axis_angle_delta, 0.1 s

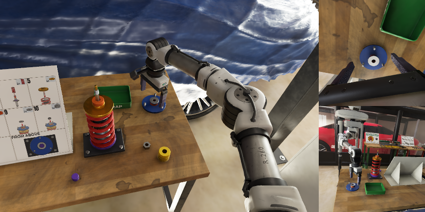R 911 -109 805, 1 1 -100, 95 30 1, 107. Camera 321 185 1446, 60 -34 -73, -40 -91 10

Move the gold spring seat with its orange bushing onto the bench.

position: -1.7 3.3 4.4; rotation: 0.02 -0.03 1.00 3.4; gripper: 8.7
